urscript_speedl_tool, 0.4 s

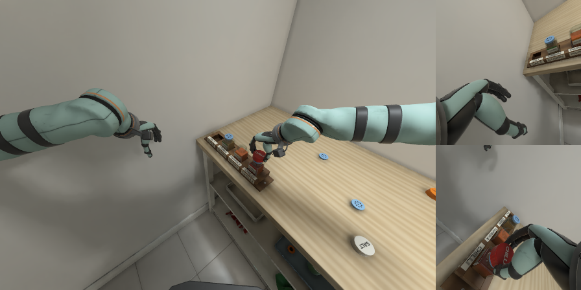R 142 375 355, 1 100 -1, -56 1 83, 38, tips 11 12 104, 18 63 105, 4 63 106. L -208 318 341, 0 100 0, -6 0 -100, 57, tips 13 -5 105, 18 -74 106, 3 -74 105. Base. Camera 496, -1 68 73, 100 1 0

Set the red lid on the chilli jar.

speedl(in_tool([-0.001, 0.002, 0.020, 0.01, -0.01, 0.00]), a=5) # right
rq_move(181) # right
set_thumb([0.000, 0.000, 0.000]) # right
set_index([0.000, 0.000, 0.000]) # right
set_middle([0.000, 0.000, 0.000]) # right
speedl(in_tool([0.000, 0.000, 0.000, 0.00, 0.00, 0.00]), a=5) # left
rq_move(76) # left
set_thumb([0.000, 0.000, 0.000]) # left
set_index([0.000, 0.000, 0.000]) # left
set_middle([0.000, 0.000, 0.000]) # left
set_base([0.000, 0.000, 0.000])
